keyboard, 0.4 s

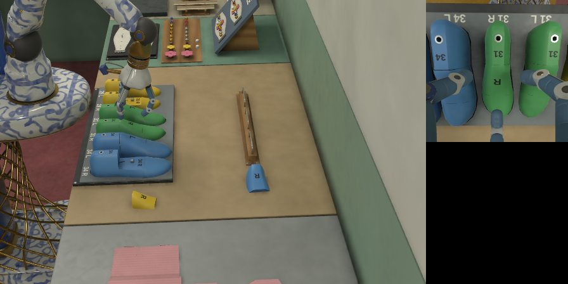R -259 971 1611, -24 97 0, 45 11 89, 69, tips 0 -43 147, 36 21 147, -36 21 147. Base. Camera 1078, -1 56 83, 100 2 0

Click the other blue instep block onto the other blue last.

> z15 thumb 0 -2 0
